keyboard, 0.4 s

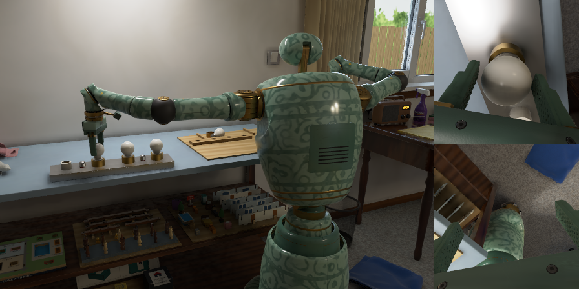R 597 351 1903, -1 100 0, 100 1 -6, 110. L -453 431 1380, 0 100 1, -7 1 -100, 63. Base. Camera 522, 0 28 96, 100 -1 0

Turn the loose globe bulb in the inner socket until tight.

L> q48 l1
